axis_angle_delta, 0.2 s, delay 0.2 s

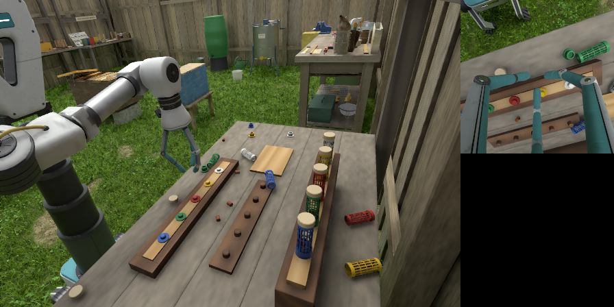R 451 159 875, 7 5 -100, 73 68 8, 31, tips 0 -22 200, 19 11 200, -19 11 200. Base. Camera 884 -370 1303, -41 76 -51, 90 43 -9

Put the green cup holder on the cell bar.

position: -0.7 5.7 -1.5; rotation: 0.20 -0.09 -0.98 6.4; gripper: 3.1; thumb: 0.0 0.0 0.0; index: -0.1 0.0 0.0; middle: 0.1 0.0 0.0
